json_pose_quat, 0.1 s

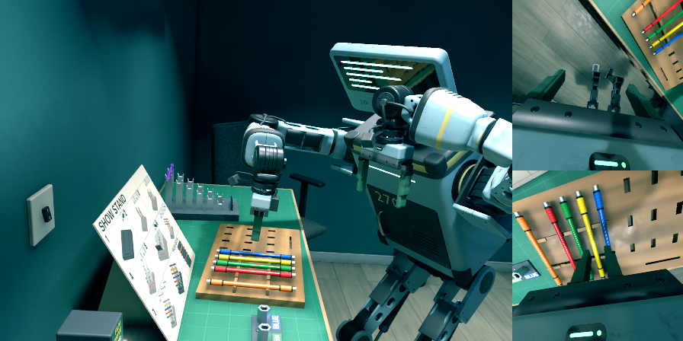R 549 -102 107, 7 -5 -100, -60 -80 0, 24. L 398 169 289, 0 0 -100, 0 -100 0, 110. Base. Camera 1175 856 601, -52 -81 -27, -85 52 6
{"right": {"position": [0.549, -0.102, 0.107], "rotation": [0.014, 0.948, -0.314, 0.042], "gripper": 0.024}, "left": {"position": [0.398, 0.169, 0.289], "rotation": [0.001, 1.000, 0.001, 0.000], "gripper": 0.110}, "base": [0.000, 0.000, 0.000]}

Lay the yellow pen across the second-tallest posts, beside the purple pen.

{"right": {"position": [0.554, -0.092, 0.081], "rotation": [0.010, 0.952, -0.302, 0.040]}}
